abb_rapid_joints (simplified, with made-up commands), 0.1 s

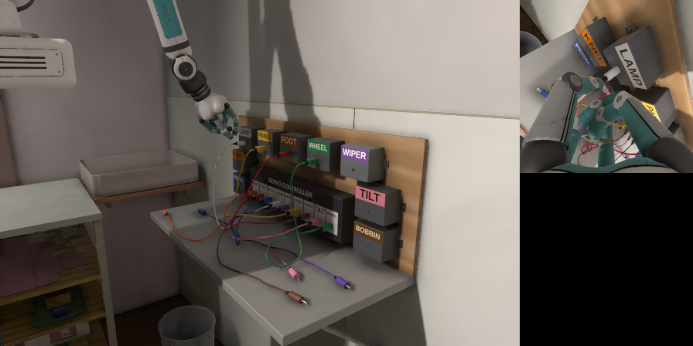R joints -25 44 115 36 -17 69, 622 216 259, 59 8 -80, 15 -99 1, 18, tips 0 -20 146, -20 6 98, 10 13 147, -8 11 146, 9 3 129. Torso joints 970. Base. Camera 85 -833 415, 51 83 -24, 85 -53 -2
MoveAbsJ [-25.1,43.9,114.9,36.1,-17.3,68.6], v10, fine, tool0;
g_MoveTo 17.5;
Set_thumb [0.0,-19.9,146.2];
Set_index [-19.9,6.2,98.5];
Set_middle [9.9,13.3,147.0];
Set_ring [-8.1,11.2,146.4];
Set_little [9.4,3.2,129.3];
Set_torso [970.4];
Set_base [0.0,0.0,0.0];

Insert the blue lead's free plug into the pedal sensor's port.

MoveAbsJ [-25.1,43.5,115.7,33.8,-17.7,70.3], v100, fine, tool0;
g_MoveTo 17.4;
Set_thumb [0.0,-19.2,145.4];
Set_index [-19.9,6.1,98.7];
Set_middle [9.5,13.2,147.0];
Set_ring [-7.9,10.7,147.0];
Set_little [9.5,3.5,129.2];
Set_base [0.0,-0.1,0.0];
